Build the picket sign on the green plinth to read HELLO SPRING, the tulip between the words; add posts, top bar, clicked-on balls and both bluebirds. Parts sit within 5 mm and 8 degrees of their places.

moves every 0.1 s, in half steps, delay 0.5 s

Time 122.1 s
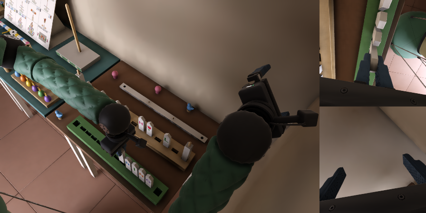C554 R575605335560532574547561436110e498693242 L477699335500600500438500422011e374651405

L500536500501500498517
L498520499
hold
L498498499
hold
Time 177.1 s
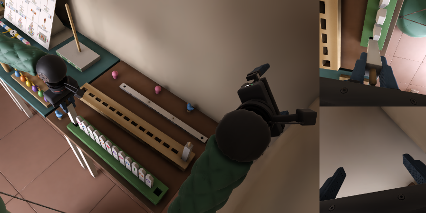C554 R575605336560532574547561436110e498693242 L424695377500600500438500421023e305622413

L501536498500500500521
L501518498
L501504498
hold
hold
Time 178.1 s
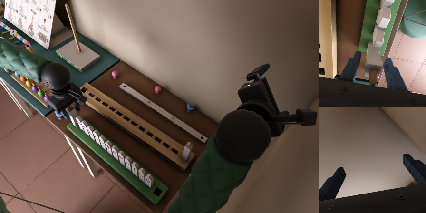C554 R575605335560532574547561436110e498693242 L425704377500600499438500422044e306625412

L549412481
L577432474
L592456468500498500500e610528524
L601470465
L604478464502498501500
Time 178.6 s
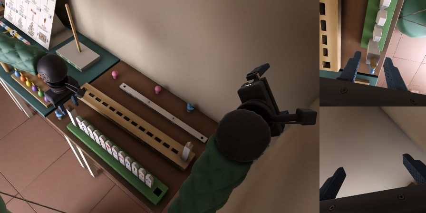C554 R574605335560532574547561436110e498693242 L426690376501600499438500422044e307621414

L604486464
L602492463500498500500
L602494463
L601496465
L604500464501498498500
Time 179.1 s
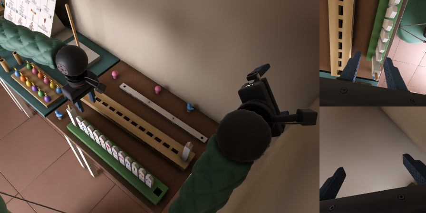C554 R575606336560532574547561436110e498693242 L448679370500600499439500421044e329627419

L603502466
L603504466
L603504466
L599506467500498500500
L599508467
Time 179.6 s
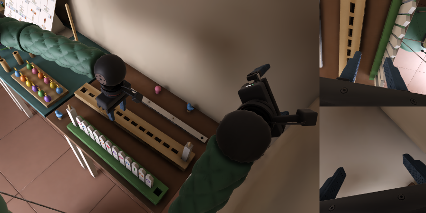C554 R575605335560532574547561436110e498693242 L476678361500600499440499420044e362635418

L599510467501498498500e600498463
L600510467
L598510468501498498500
L593512469
L579512475
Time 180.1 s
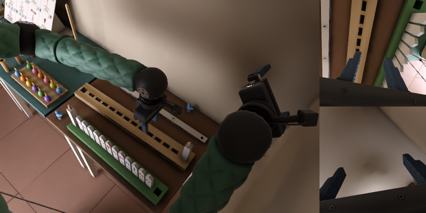C554 R575606335560532574547561436110e498693242 L505680352499600499441499419044e391640410

L560510481
L529504491
L508498496
hold
hold
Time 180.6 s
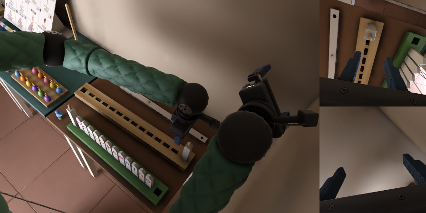C554 R575606335560532574547561436110e498693242 L534684343499600500442499419044e421639396

hold
hold
L496498501
hold
hold
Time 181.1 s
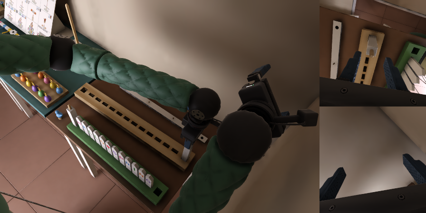C554 R575605335560532574547561436110e498693242 L538685341500600500442500419044e424639394

hold
L495522502
L497548503
L495564502
L497564501501498498500
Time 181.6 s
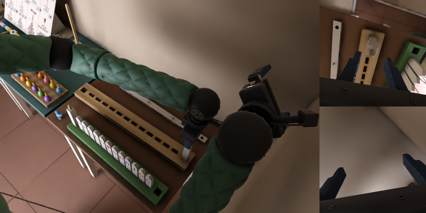C554 R575606335560532574547561436110e498693242 L538685341500600500442500419044e424639394

L497556501
L496540499
L496520499
hold
L497496501
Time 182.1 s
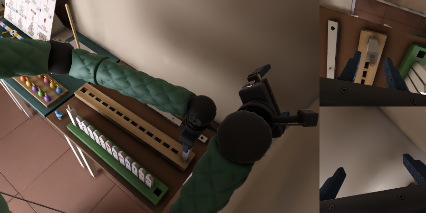C554 R575606335560532574547561436110e498693242 L538696342500600500442500418044e422642393

L497496501500500500460
L498496499500500500460
L498496499500500500460
L496498499500500500462
hold
hold
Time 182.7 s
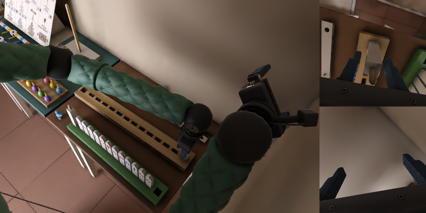C554 R575606335560532574547561436110e498693242 L538704342501600500443500418044e421646391

hold
hold
hold
hold
L498468499
L496440494e513474511
